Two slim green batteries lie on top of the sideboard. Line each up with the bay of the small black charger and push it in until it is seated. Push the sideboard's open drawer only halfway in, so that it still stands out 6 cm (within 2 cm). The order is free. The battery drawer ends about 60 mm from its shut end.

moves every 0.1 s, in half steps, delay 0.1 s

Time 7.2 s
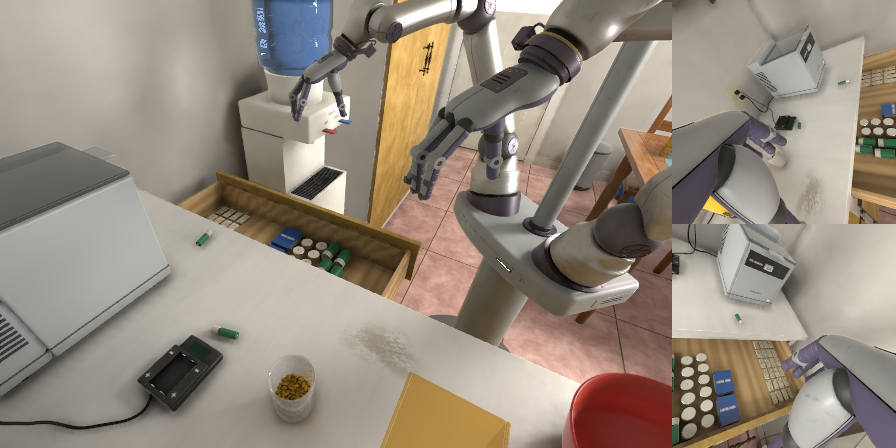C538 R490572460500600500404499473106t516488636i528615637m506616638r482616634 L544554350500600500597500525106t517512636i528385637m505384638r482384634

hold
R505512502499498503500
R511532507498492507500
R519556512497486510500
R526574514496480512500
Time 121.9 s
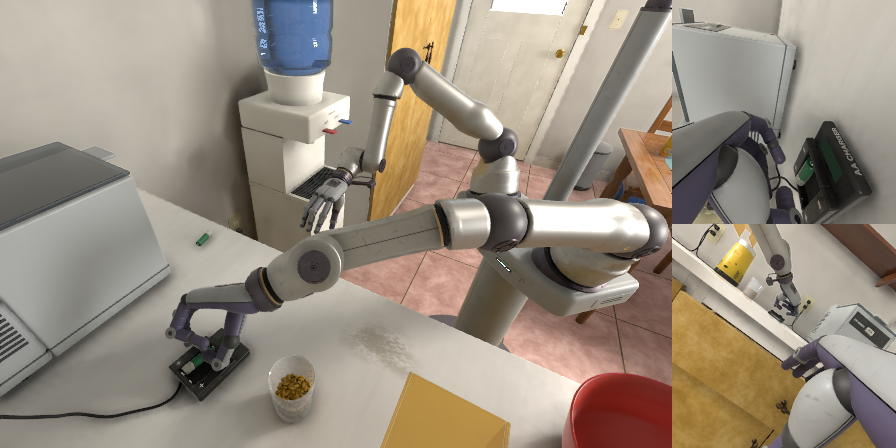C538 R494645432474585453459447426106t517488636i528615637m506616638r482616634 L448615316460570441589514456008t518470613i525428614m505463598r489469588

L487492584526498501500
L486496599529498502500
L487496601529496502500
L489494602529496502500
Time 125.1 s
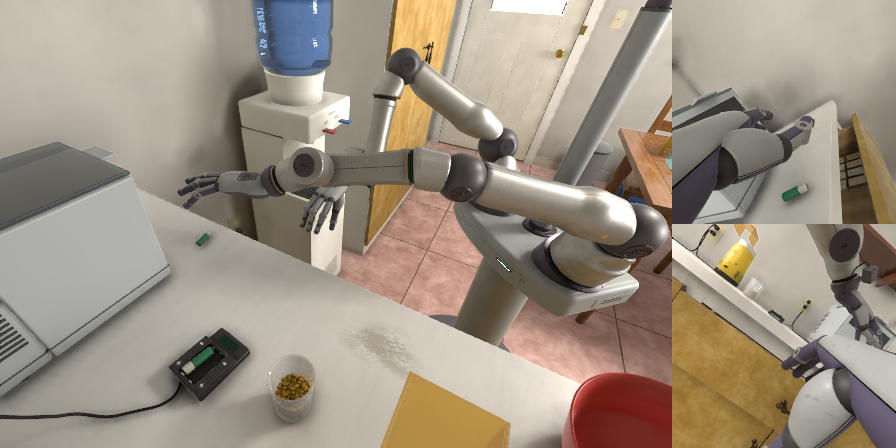C538 R494645432474585453459447426106t517488636i528615637m506616638r482616634 L439610400456590504589545492055t578409598i533342606m506332613r479347614

Lt499494495r499489487
Lt498498499
Lt499499500
hold
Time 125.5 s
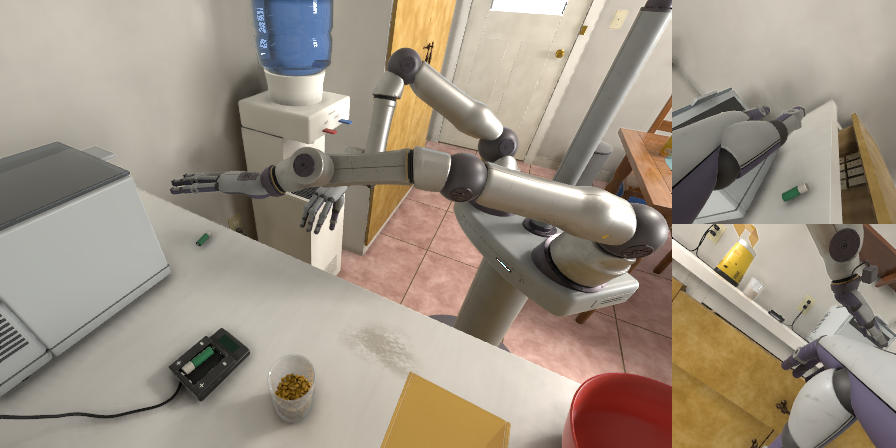C538 R494645432474585453459447426106t517488636i528615637m506616638r482616634 L439610400456590504589545492055t576404595i534338601m505327606r477337602

Li500501501m500503505r500501501
L497508499i499505506m500507509r501505506
L496518500500502500500
L496526500i499505506m500505506r501505507
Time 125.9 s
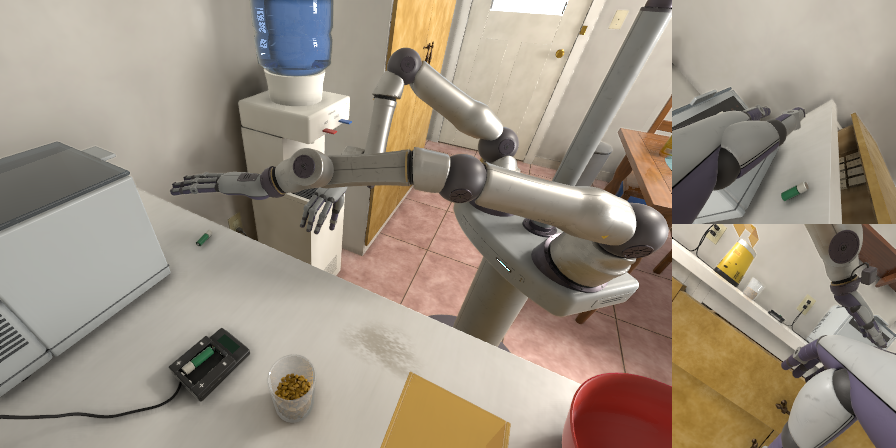C538 R494645432474585453459447426106t517488636i528615637m505616638r482616634 L439612400456589504589545491050t576404595i533342606m505333614r478340606

L493528498i499506507m500506507r501506507
L493530498501500502500i499506507m500506506
L493528498i499506506r500504504
L493526498499500503500i499505505m500504504r501505505
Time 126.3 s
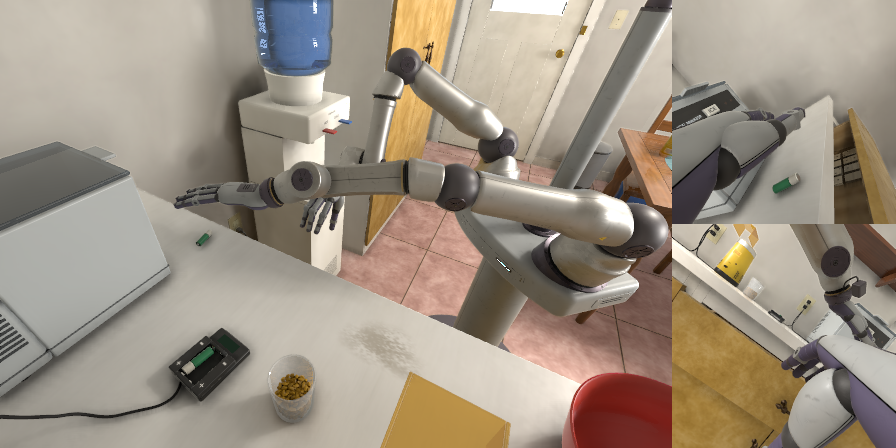C538 R494645432474585453459447426106t517488636i528615637m506616638r482616634 L438619400455589505589545491043t576404595i533349614m506339621r478346613

L493526498i499505504m500506505r501505505
L496528500501502502500i499506505m500506505r501505505
L496526501i499507505r501505504
L496526501i499509507m500509506r501505504
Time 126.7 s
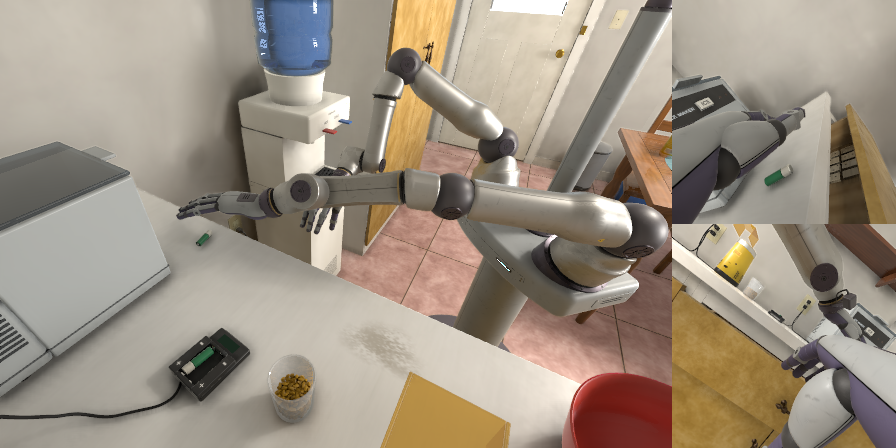C538 R494645432474585453459447426106t517488636i528615637m505616638r482616634 L436624400454588505588547490036t576404595i532356620m505345626r479352619

L496524501500502500500i499511507m500511507r501506504
L497516499i499511507m500511507r501509506
L498508501i499511506m500512507r501510506
Li499511506m500513507r501511507
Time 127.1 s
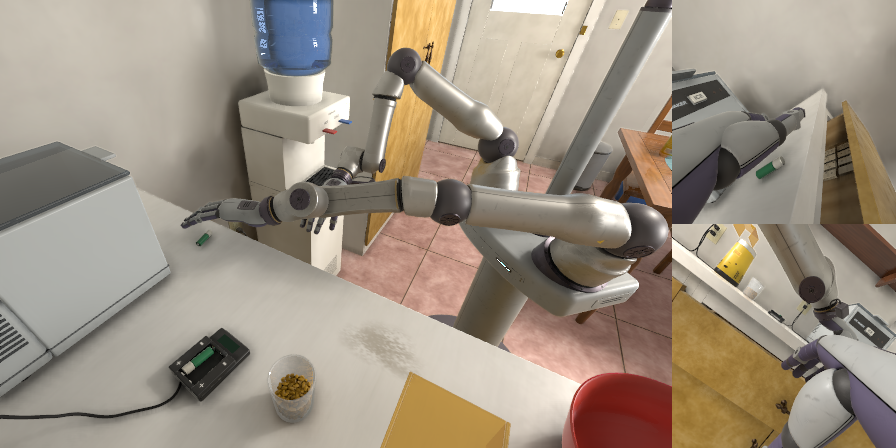C538 R494645432474585453459447426106t517488636i528615637m505616638r482616634 L436628400453588505588547490023t576404595i530369628m506358635r480362626

Li499509504m500513506r501512506
Lm500508503r501512506
Li500500499m500501500r500501500
L500500500500500500500t498499499i500503501m500504501r500503501
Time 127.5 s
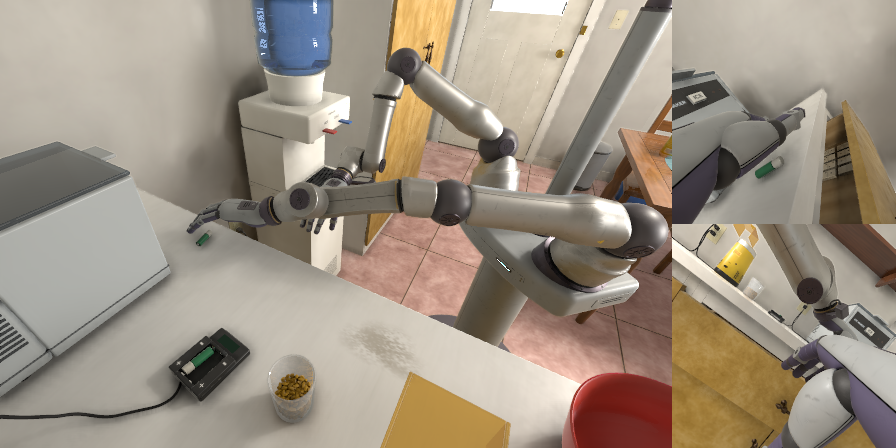C538 R494645432474585453459447426106t517488636i528615637m505616638r482616634 L436628400453588505588547490013t576404595i529378632m506370640r481374633

Lt499500500i500501500m500501500r500504501
hold
Lt501501500m500499500
Lr500501501
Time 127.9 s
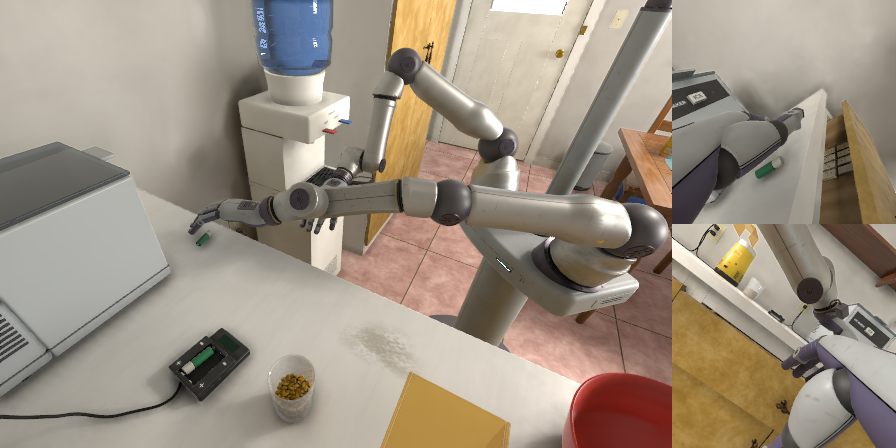C538 R494645432474585453459447426106t517488636i528615637m506616638r482616634 L436628400453588505588547490013t575404595i529379632m506371640r482378634

Lt501500500
hold
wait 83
L501510502
L503520503499500498500
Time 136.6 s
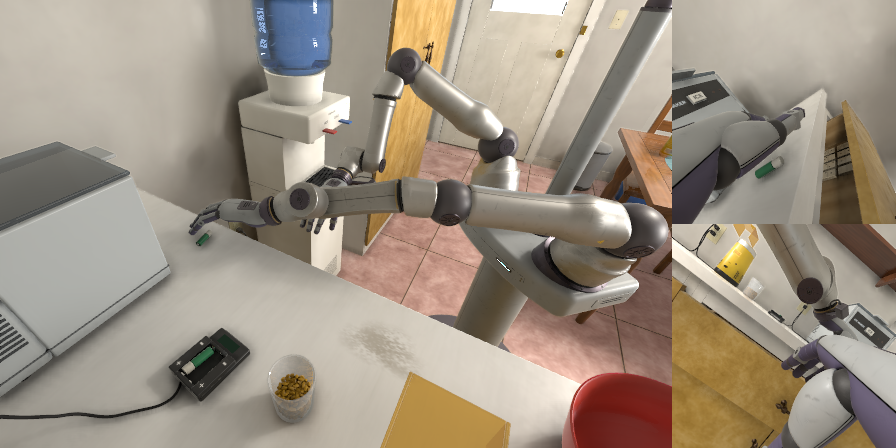C538 R494645432474585453459447426106t517488636i528615637m505616638r482616634 L436629400453588505588547489012t576404595i529379632m505371640r482378634

L503524503
L503516501499500498500
L504510499
L507502495500502496500
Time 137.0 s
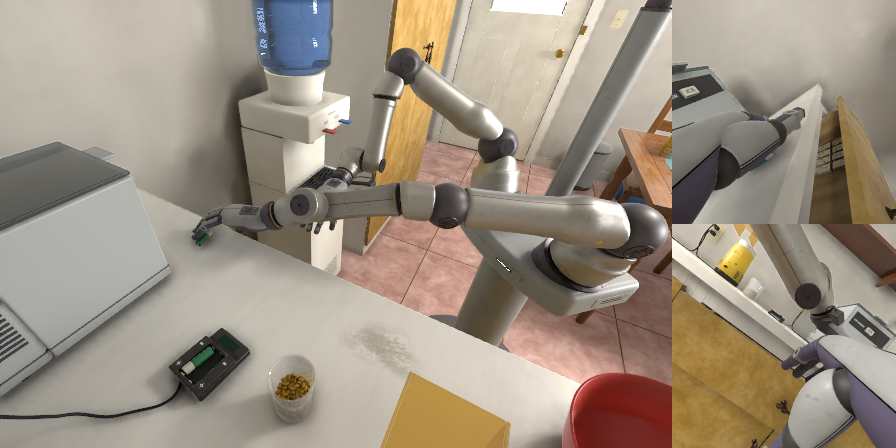C538 R494645432474585453459447426106t517488636i528615637m505616638r482616634 L437632400455589505588545489012t576404595i529379632m506371640r482378634

L509498496500504496500
L511496494500504494500
L512496493498504494500
L514496493498506494500
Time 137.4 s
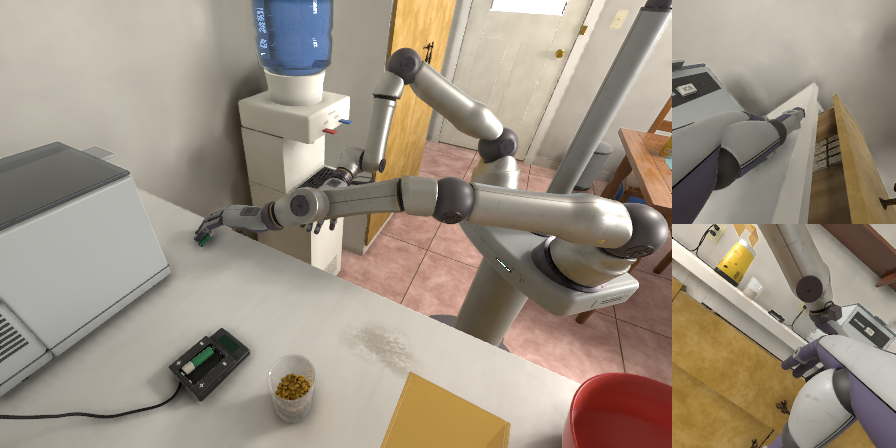C538 R494645432474585453459447426106t517488636i528615637m506616638r482616634 L439632399459591506590542486012t576404595i529379632m505370640r482378634

L514498493500506496500
L514498491501506497500
L514498491499506498500
L514498491499506496500
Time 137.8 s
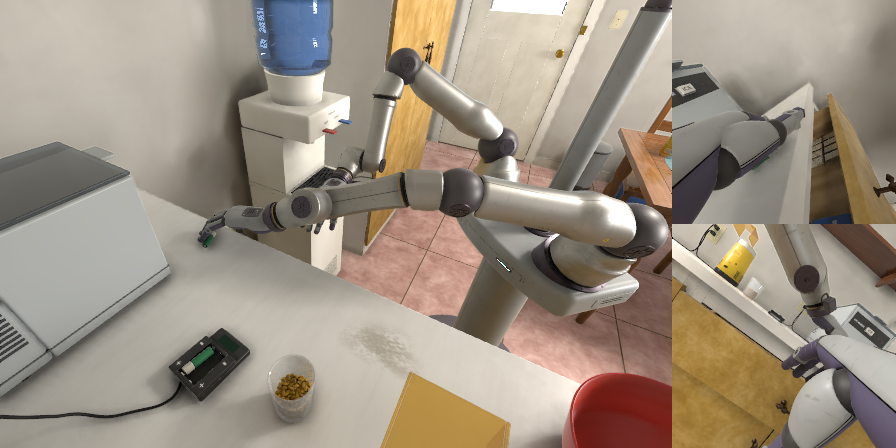C538 R494645432474585453459447426106t517488636i528615637m506616638r482616634 L442631397461592508590540482012t576404595i529379632m506371640r482378634

L513498484499504496500
L512500481498504494500
L511500485498504494500
L512498491500508494500
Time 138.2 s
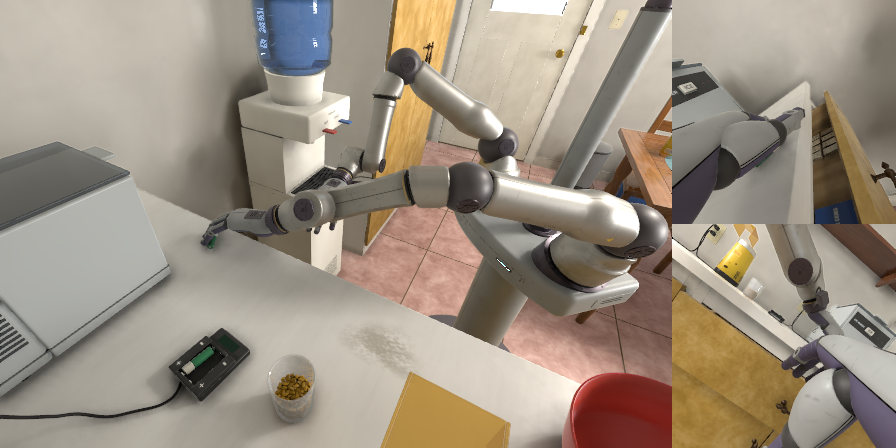C538 R494645432474585453459447426106t517488636i528615637m505616638r482616634 L445631394463593507590538479013t576404595i529379632m505370640r482378634

L513498495502510493500
L515494499501514491500
L518494496500516489500
L522494485502514489500
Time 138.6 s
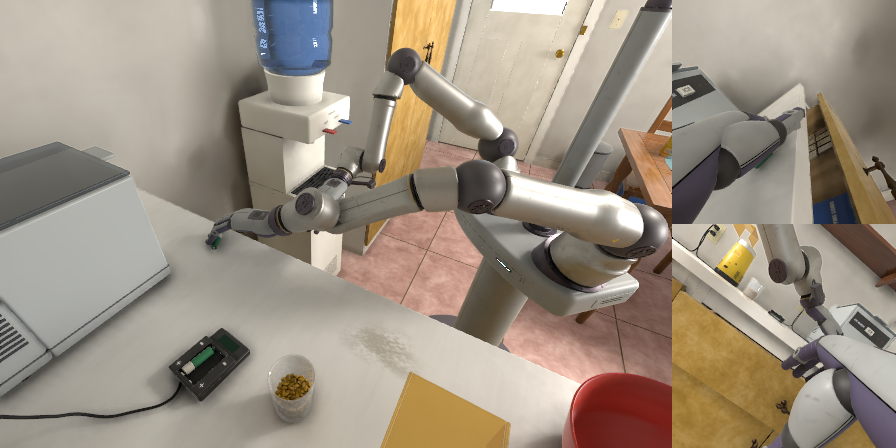C538 R494645432474585453459447426106t517488636i528615637m505616638r482616634 L449630393465593509589536472012t576404595i529379632m505371640r482378634

L525496480501512487500
L524494478499508485500
L523494481497504486500
L519494482498502488500
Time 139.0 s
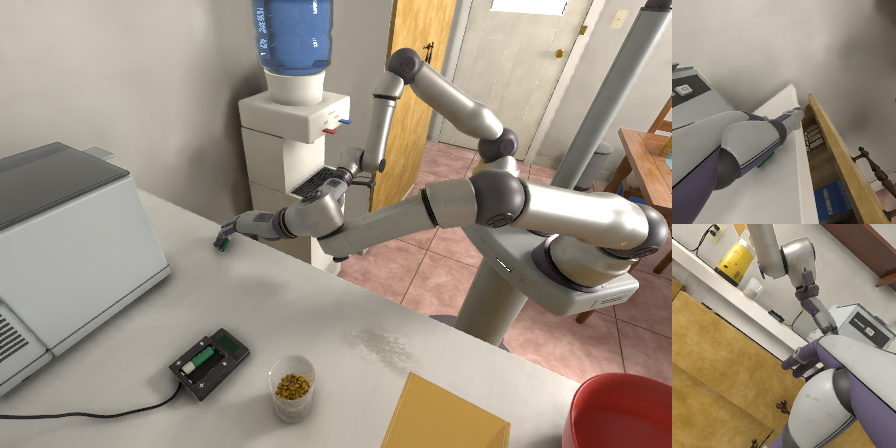C538 R494645432474585453459447426106t517488636i528615637m505616638r482616634 L454629390471595510589530467012t576404595i529379632m506371640r482378634

L513502484499500492500
hold
L500500500
hold
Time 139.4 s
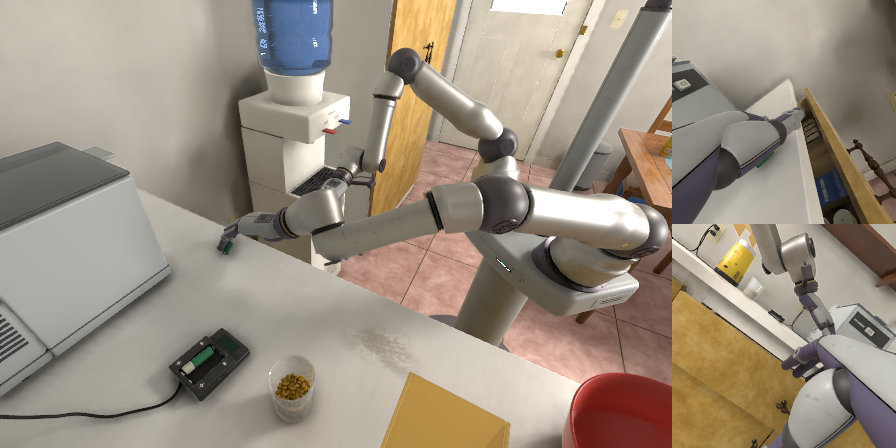C538 R494645432474585453459447426106t517488636i528615637m505616638r482616634 L456629388475596510590527467013t576404595i529379632m505370640r482378634

hold
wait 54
L511500494499502498500
L522500485499506498500
L526500478499506498500
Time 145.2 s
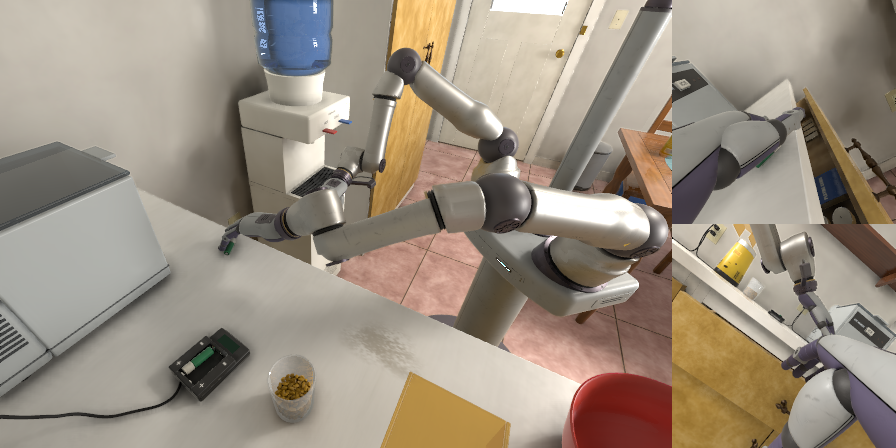C538 R494645432474585453459447426106t517488636i528615637m506616638r482616634 L459629386476596510590526465013t576404595i529379632m505370640r482378634

L524500474499506498500
L522500473499506498500
L520500473499506498500
L519500471500506500500
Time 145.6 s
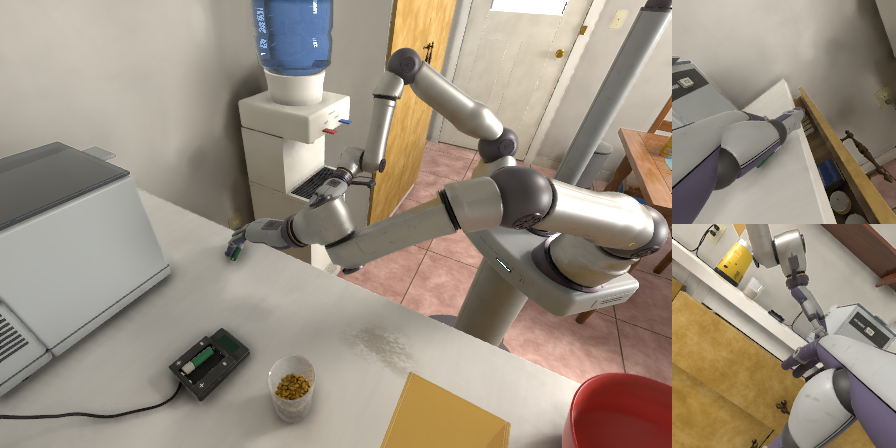C538 R494645432474585453459447426106t517488636i528615637m506616638r482616634 L463629381477597511588525461013t576404595i529379632m506370640r482378634

L520502473501506502500
L521502471501506502500
L521502471
L519502471500502500500
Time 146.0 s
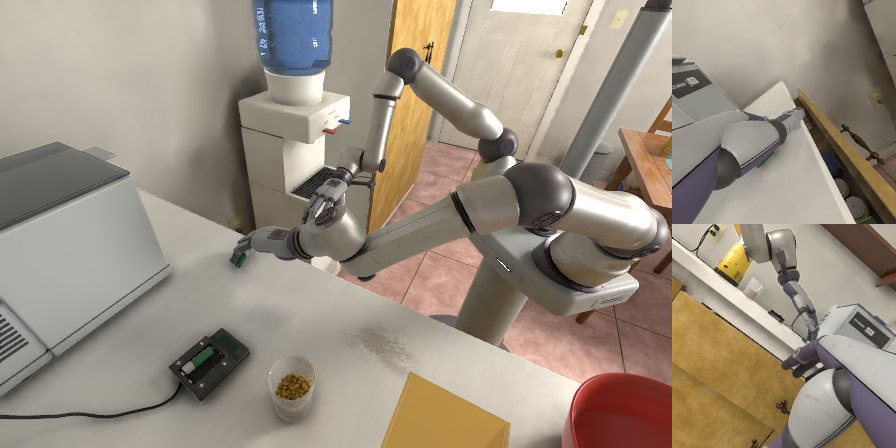C538 R494645432474585453459447426106t517488636i528615637m506616638r482616634 L467629375476596513586527457013t576404595i529379632m505370640r482378634

L520502473501502502500
L521502471
L523504470501500502500
L524502467
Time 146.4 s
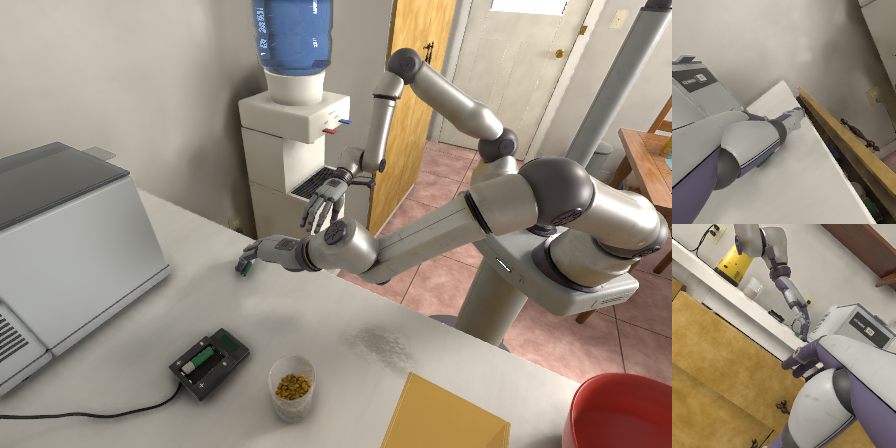C538 R494645432474585453459447426106t517488636i528615637m506616638r482616634 L472629368475596514586529457013t576404595i529379632m506370640r482378634

L528502466498498501500
L531500463497494499500
L535498461498492494500
L533494464496490491500
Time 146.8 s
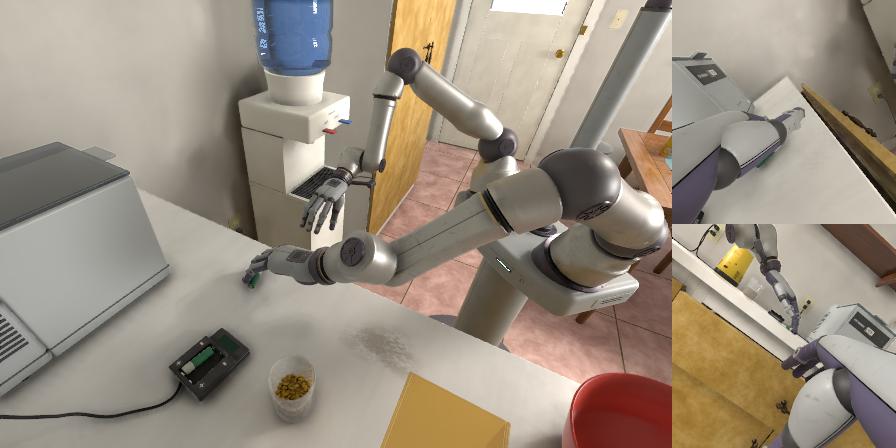C538 R494645432474585453459447426106t517488636i528615637m505616638r482616634 L478629360475596512587528460013t576404595i529379632m505370640r482378634

L529494470496486489500
L526494479496484489500
L522492485496482489500
L516492496498478488500
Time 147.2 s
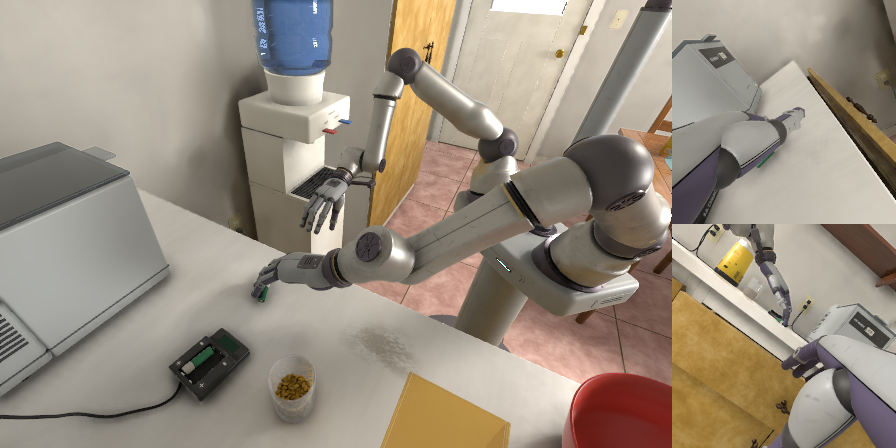C538 R494645432474585453459447426106t517488636i528615637m505616638r482616634 L484627354482598506593519470013t576404595i529379632m505370640r482378634

L510494505498474488500
L507494508498474490500
L507494508498472490500
L508496510498472490500
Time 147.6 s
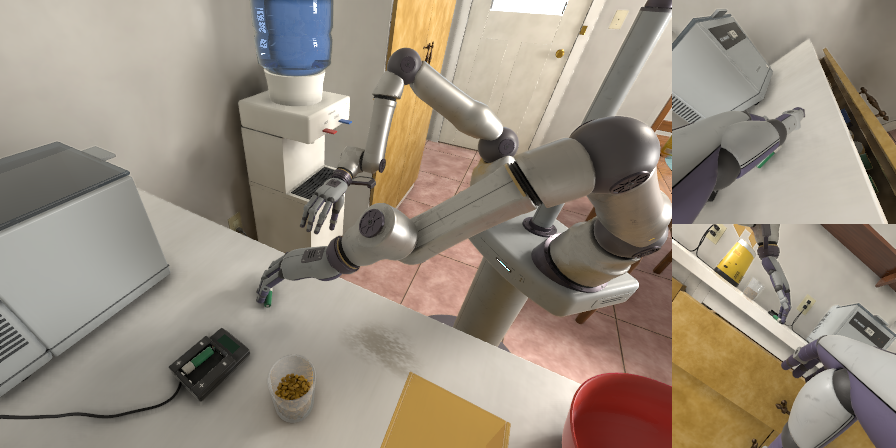C538 R494645432474585453459447426106t517488636i528615637m506616638r482616634 L487626355489599503599511489013t576404595i529379632m506370640r482378634

L506496511499472492500
L505496507499478496500
L504498505499484498500
L503498503499492498500
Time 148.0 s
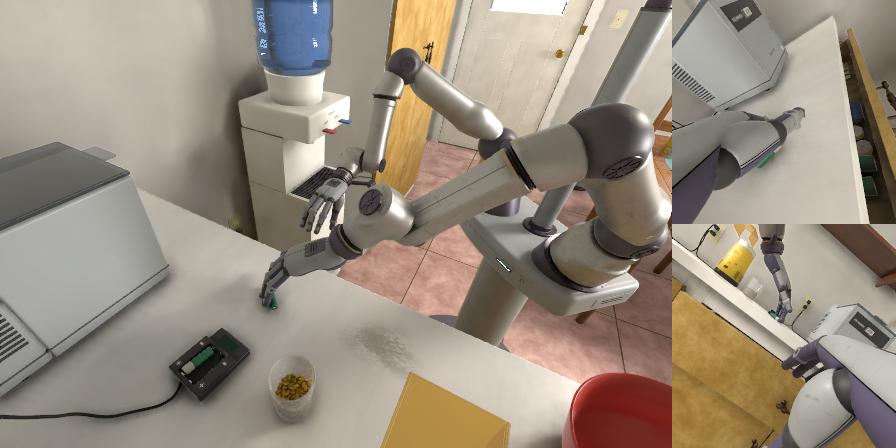C538 R494645432474585453459447426106t517488636i528615637m506616638r482616634 L488625356492600500600508505013t576404595i529379632m505370640r482378634

hold
L500500500500500500500
hold
hold
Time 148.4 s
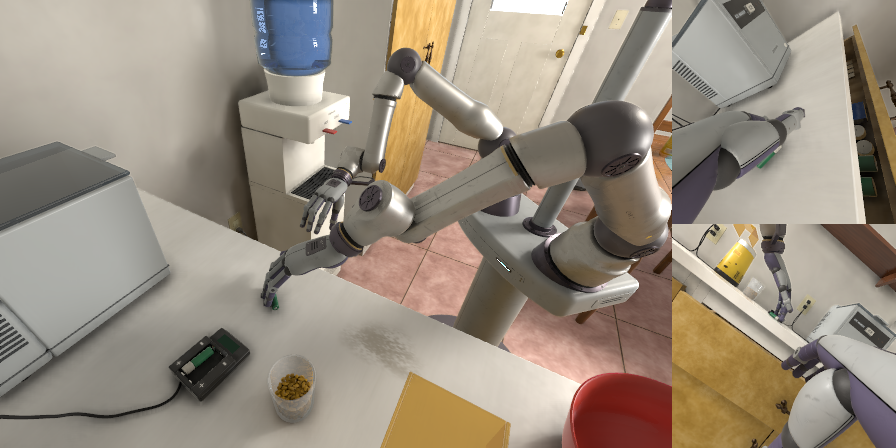C538 R494645432474585453459447426106t517488636i528615637m506616638r482616634 L488625357493600500599507507012t576404595i529379632m506371640r482378634

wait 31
L503502503499492498500
L505502509501484497500
L504502511502476499500
L504500509500472500500
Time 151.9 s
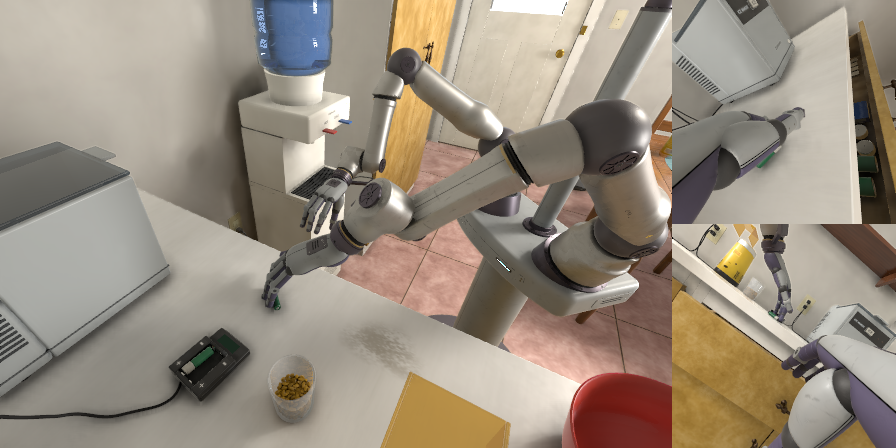C538 R494645432474585453459447426106t517488636i528615637m506616638r482616634 L489625358494600500599506513013t576404595i529379632m505370640r482378634

L502500510498470501500
L502500510500468500500
L502500512499470498500
L502500512499470498500
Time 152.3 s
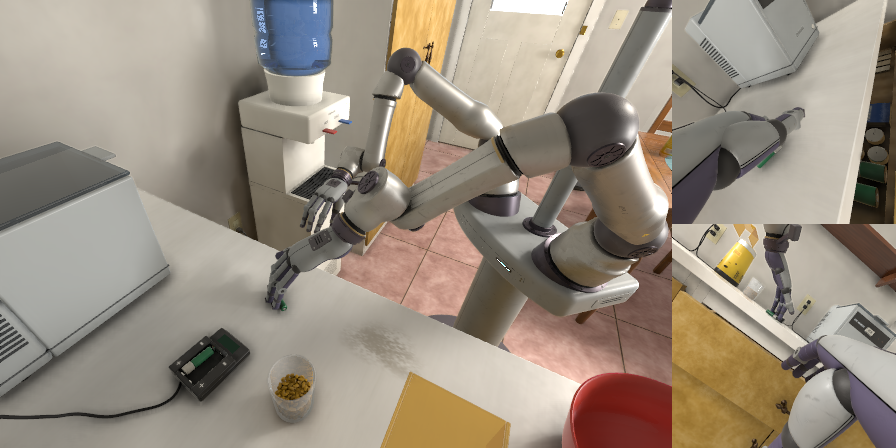C538 R494645432474585453459447426106t517488636i528615637m506616638r482616634 L489625360494600499592506538013t576404595i529379632m506370640r482378634

L500500513498470501500
L500502511499470503500
L500502511499470503500
L500502511498470501500
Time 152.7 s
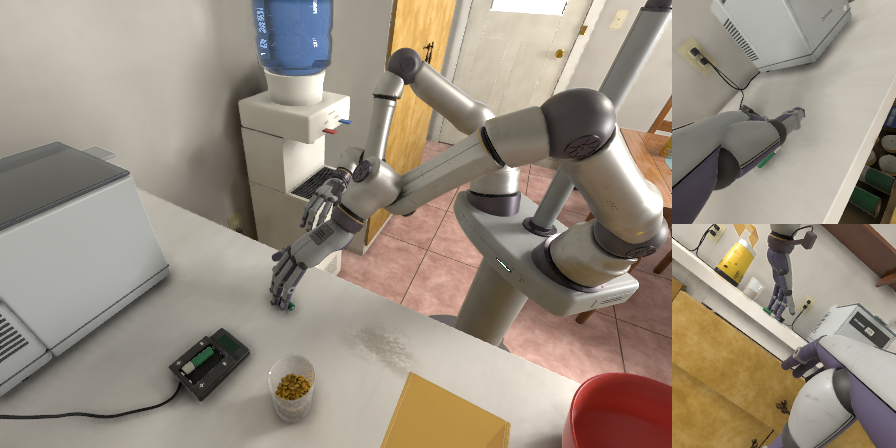C538 R494645432474585453459447426106t517488636i528615637m506616638r482616634 L489625362494600496581507558012t576404595i529379632m505370640r482378634

L499504513496470501500
L499504513495470504500
L498504511495470504500
L498504511495470504500
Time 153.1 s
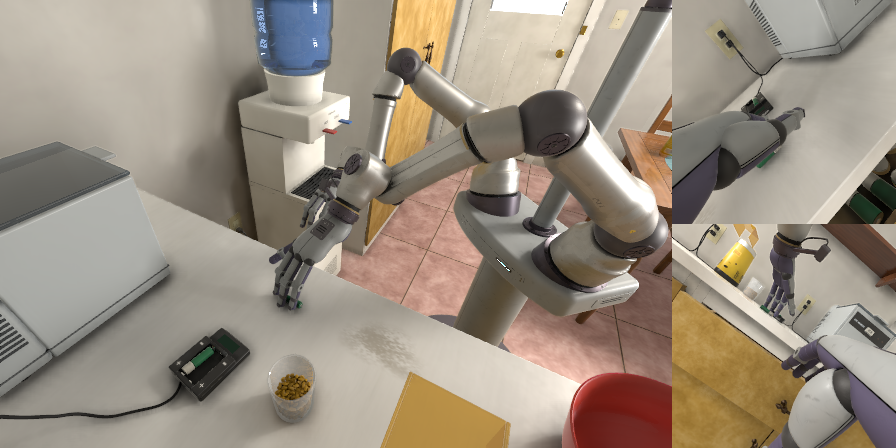C538 R494645432474585454459447426106t517488636i528615637m506616638r482616634 L489626365493599492565511575012t576404595i529379632m505370640r482378634

L498506511495470504500
L498506511493472505500
L497506510493476503500
L495504508494478502500
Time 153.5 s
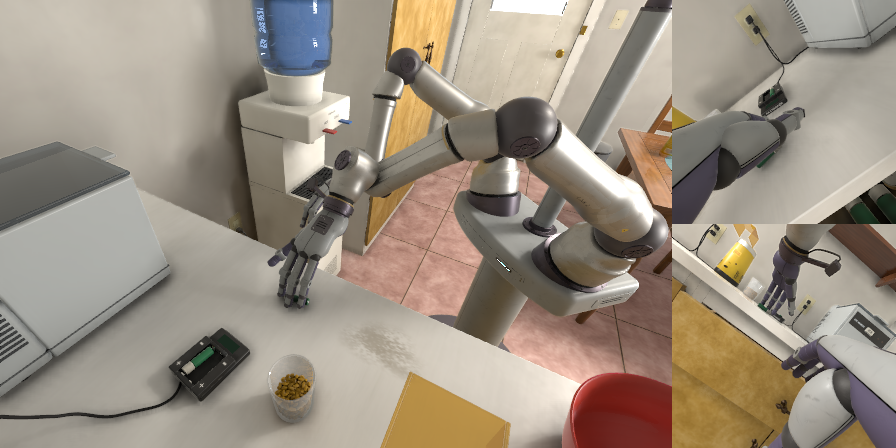C538 R494645432474585453459447426106t517488636i528615637m505616638r482616634 L489627367492599486546516587012t576404595i529379632m506371640r482378634

L496504508494478502500
L499506509494478502500
L498504507494482502500
L498502505496486501500
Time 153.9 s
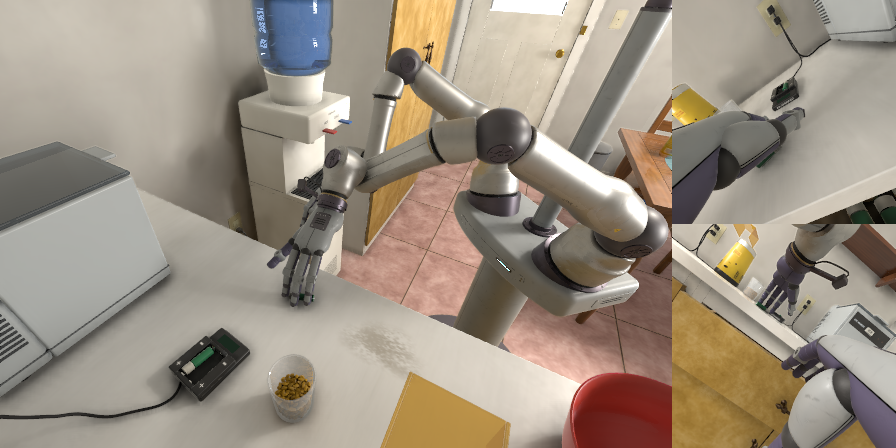C538 R494645432474585453459447426106t517488636i528615637m506616638r482616634 L488628368493598481531520593012t576404595i529379632m506370640r482378634

L498500505500490500500
L500498504500492500500
L498490501500494500500
L497480497
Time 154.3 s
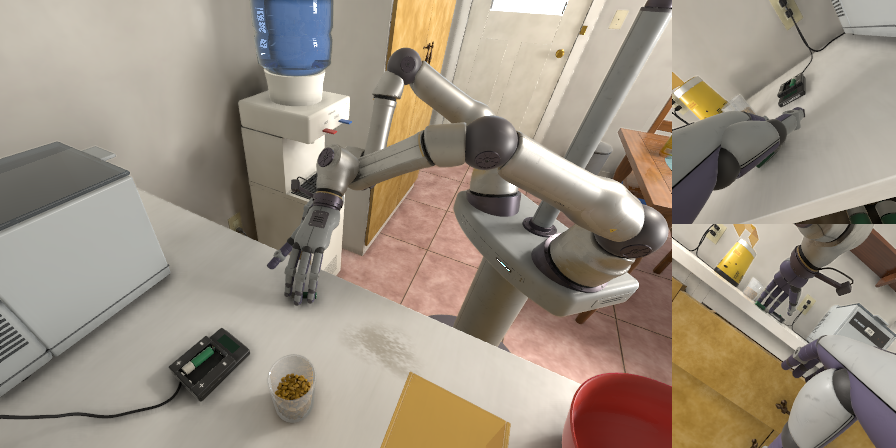C538 R494645432474585453459447426106t517488636i528615637m505616638r482616634 L488628369494598480524521595012t576404595i529379632m506371640r482378634

L498470494503504497500
L500462494506508498500
L506456493511514496500
L513454495515520494500
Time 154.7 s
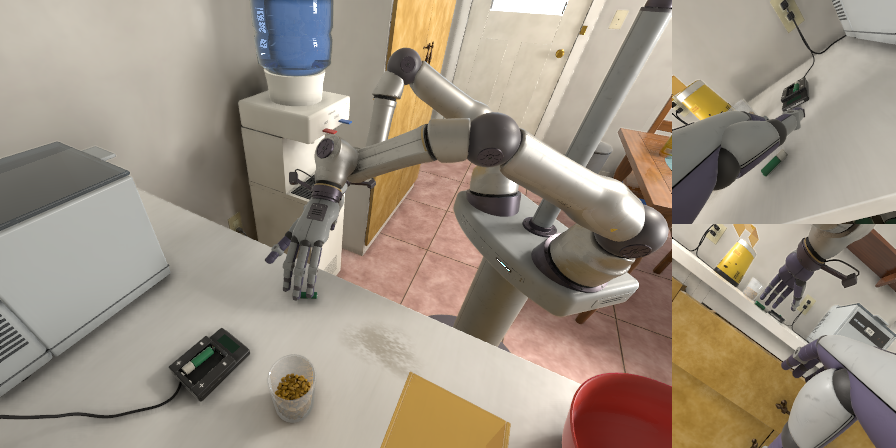C538 R494645432474585453459447426106t517488636i528615637m506616638r482616634 L487622368495598482526519595012t576404595i529379632m506371640r482378634

L513462495514518497500
L509472496510514498500
L504484499
hold
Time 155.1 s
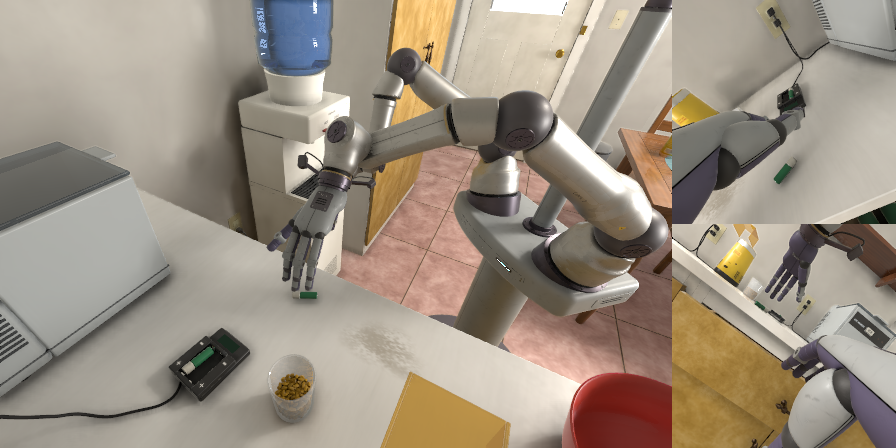C538 R494645432474585453459447426106t517488636i528615637m505616638r482616634 L490613368496600492539509592012t576404595i529379632m505371640r482378634

hold
hold
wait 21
Lt501503502i500500501m500501500
Lt506524516i500502502m500518504r501508502
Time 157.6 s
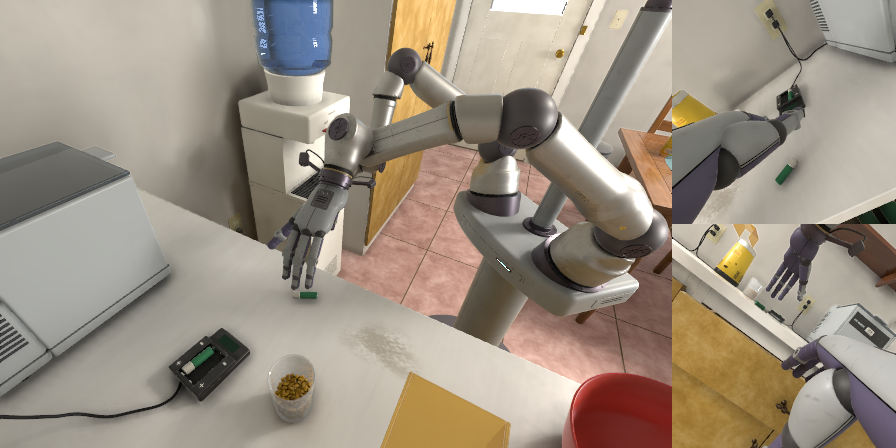C538 R494645432474585453459447426106t517488636i528615637m505616638r482616634 L490613368496600493539508592013t576404596i529378632m506371640r482378634

Lt493561536i500504504m500556497r504540502
Lt458590539i499506504m500576477r506574482
Lt440580526i499506503m500569462r506577458
Lt451549508m500538466r504549458
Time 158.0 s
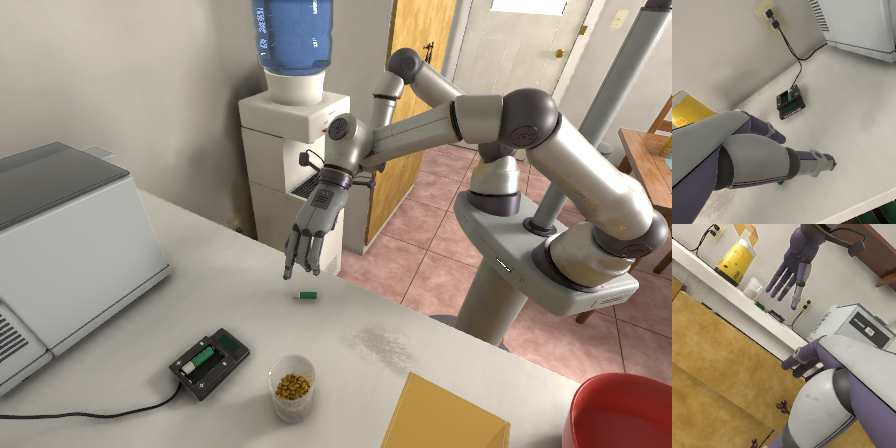C538 R494645432474585453459447426106t517488636i528615637m506616638r482616634 L490613368496600493539508592055t545487639i529384637m505447623r488449621

Lt477526497r501519473
Lt489512497m500506491r500505490
Lm500503492r500502492
Lm500502494
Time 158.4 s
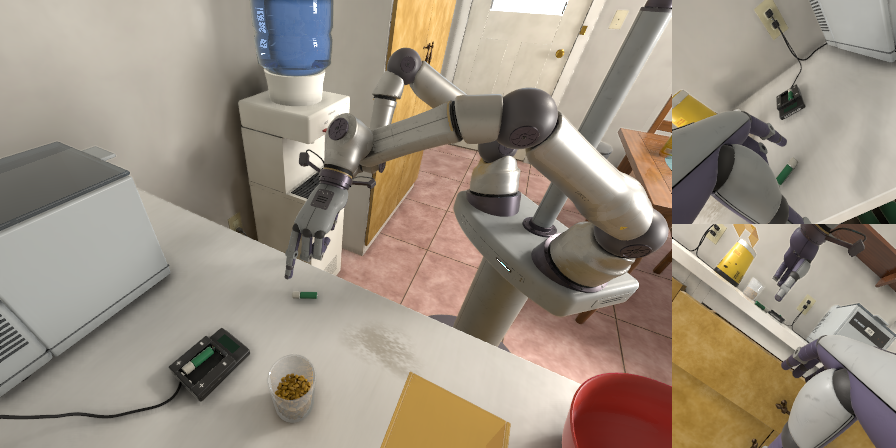C538 R494645432474585453459447426106t517488636i528615637m505616638r482616634 L490613368496600493539509592071t518512636i528386637m505463602r489469592

Lr500501496
hold
hold
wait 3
L504502499504506492500t500493501i500506501
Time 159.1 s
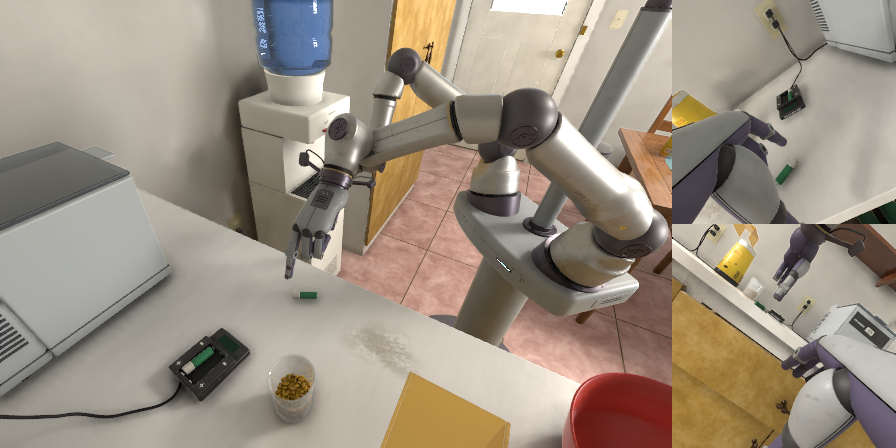C538 R494645432474585453459447426106t517488636i528615637m506616638r482616634 L490613368496600493539508592071t517512636i528386637m505463599r489469588

L505504496506512487500t500488501i499511501
L502504493506518483500t500485501i499514501
L501504491509522478500t500488500i499512500
L501506491511524477500t500490497i499511495
